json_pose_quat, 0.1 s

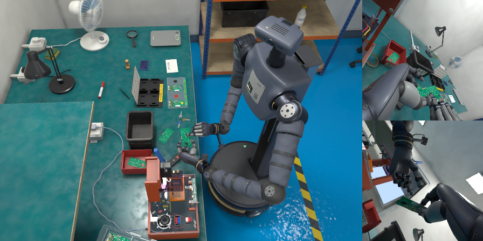R 434 -27 156, 97 -24 -9, 20 48 85, 0, tips 15 41 123, 17 53 125, 7 45 63, -10 43 56, -22 42 51. L 467 29 180, -27 -95 -13, -96 26 12, 27, tips 15 -17 125, 15 -76 126, 7 -44 74, -10 -40 66, -21 -39 59. Base. Camera 760 838 1542, -19 -56 -81, -95 32 0
{"right": {"position": [0.434, -0.027, 0.156], "rotation": [0.624, 0.437, 0.594, 0.259], "gripper": 0.000, "thumb": [0.015, 0.041, 0.123], "index": [0.017, 0.053, 0.125], "middle": [0.007, 0.045, 0.063], "ring": [-0.010, 0.043, 0.056], "little": [-0.022, 0.042, 0.051]}, "left": {"position": [0.467, 0.029, 0.180], "rotation": [0.550, 0.486, -0.572, 0.367], "gripper": 0.027, "thumb": [0.015, -0.017, 0.125], "index": [0.015, -0.076, 0.126], "middle": [0.007, -0.044, 0.074], "ring": [-0.010, -0.040, 0.066], "little": [-0.021, -0.039, 0.059]}, "base": [0.000, 0.000, 0.000]}

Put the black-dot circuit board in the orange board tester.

{"right": {"position": [0.433, -0.012, 0.158], "rotation": [0.628, 0.428, 0.595, 0.262], "thumb": [0.016, 0.049, 0.120], "index": [0.018, 0.043, 0.121], "middle": [0.007, 0.044, 0.063]}, "left": {"rotation": [0.551, 0.486, -0.571, 0.367], "thumb": [0.015, -0.018, 0.125], "little": [-0.021, -0.040, 0.058]}}
